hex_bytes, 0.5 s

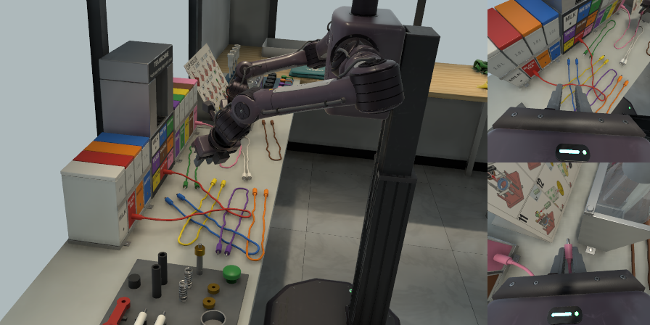R -15 793 2037, -13 81 56, 97 0 23, 14. L -77 605 1249, -36 74 56, 84 1 54, 24. Base. Camera 1620, 2 44 90, 100 -5 0

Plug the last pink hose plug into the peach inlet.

4B65A03FB9EE7FD54CFFC7FB7FE7FC800800800C75800800800
